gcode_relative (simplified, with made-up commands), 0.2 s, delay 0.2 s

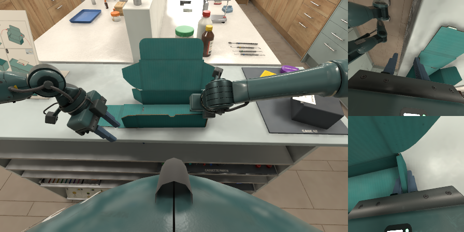R 504 -102 924, 58 1 -82, 1 -100 -1, 9. L 388 184 944, 0 -43 -90, 100 0 0, 43. Base. Head 0 50. Camera 106 1 1349, 64 0 -76, 0 -100 0

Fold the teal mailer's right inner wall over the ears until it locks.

T1 G91 G1 X0.0 Y0.0 Z0.0 A0.0 B0.0 C0.0 S6.9
M100 (base) 8.5 -31.2 1.1
